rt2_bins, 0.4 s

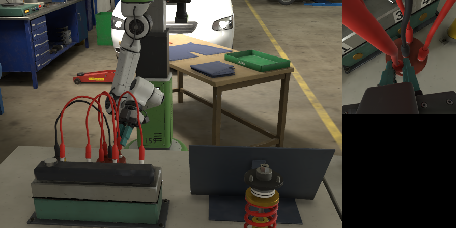R 760 -9 927, 65 -26 -72, -38 -92 -1, 17. Base. Camera 2138 318 1578, -93 -9 -36, -10 100 -1

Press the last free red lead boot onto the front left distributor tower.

0 128 128 110 128 128 128 255 128 128 128
